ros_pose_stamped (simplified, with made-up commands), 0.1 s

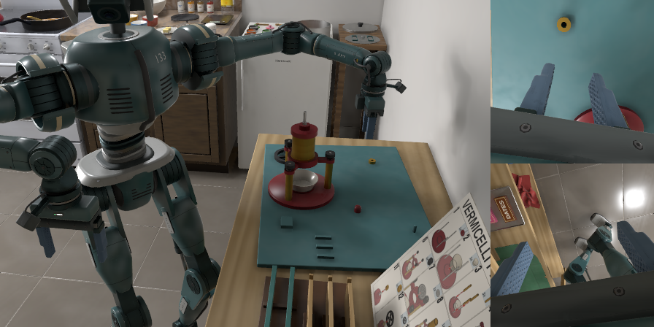R 404 -312 1014, 0 -1 -100, -72 -69 1, 96. L 390 583 983, 0 -1 -100, 77 -63 1, 40. Base. Camera 1151 -480 1608, -68 53 -50, 62 78 -1
right_pose: {position: {x: 0.4042, y: -0.3120, z: 1.0136}, orientation: {x: 0.920, y: -0.392, z: 0.004, w: 0.005}}
right_gripper: {position: 0.0959}
left_pose: {position: {x: 0.3897, y: 0.5834, z: 0.9829}, orientation: {x: 0.904, y: 0.427, z: -0.002, w: 0.004}}
left_gripper: {position: 0.0403}
base: {forward: 0.0000, left: 0.0000, turn_left: 0.000}

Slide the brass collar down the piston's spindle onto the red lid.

right_pose: {position: {x: 0.4044, y: -0.3119, z: 1.0132}, orientation: {x: 0.920, y: -0.392, z: 0.004, w: 0.006}}
left_pose: {position: {x: 0.3933, y: 0.6124, z: 0.9399}, orientation: {x: 0.892, y: 0.453, z: -0.002, w: 0.000}}
